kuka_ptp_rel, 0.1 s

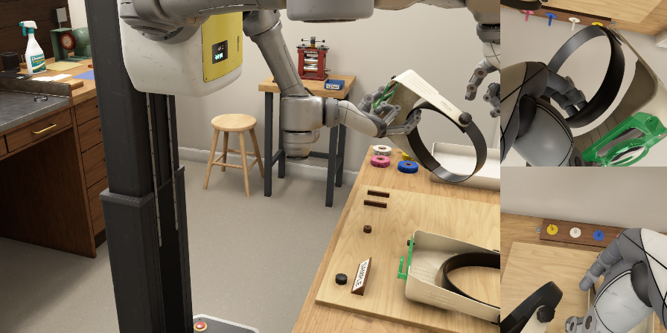R joints 88 49 -78 103 89 -65 98, 658 -30 1204, -37 48 -80, 85 -17 -50, 21, tips 14 25 134, 17 77 135, 7 47 80, -11 43 71. L joints 21 18 -69 114 -66 -96 -57, 502 110 1149, 65 63 43, -74 38 55, 66, tips 12 -9 134, 26 -90 135, 7 -93 136, -11 -47 60. Torso joints 882. Base. Camera 571 -1009 1466, -33 85 -40, 93 36 0

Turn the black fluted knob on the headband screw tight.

R: PTP_REL {A1 -2.20, A2 2.26, A3 1.58, A4 1.32, A5 -1.24, A6 5.47, A7 -8.89}
R: GRIP(20.2)
L: PTP_REL {A1 -0.67, A2 -0.44, A3 0.68, A4 -0.07, A5 -0.73, A6 0.74, A7 5.19}
L: GRIP(51.5)
